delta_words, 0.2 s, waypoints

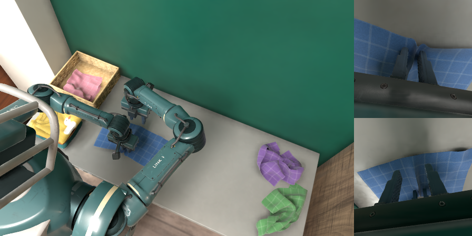R -112 1053 572, -1 100 -5, 93 -1 -37, 43. L -158 1117 467, 1 100 1, -92 1 38, 19. Base. Camera 1911, 4 88 48, 100 -5 0

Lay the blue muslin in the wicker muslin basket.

R right 0 L down 2 away 1 open 9 B500500500
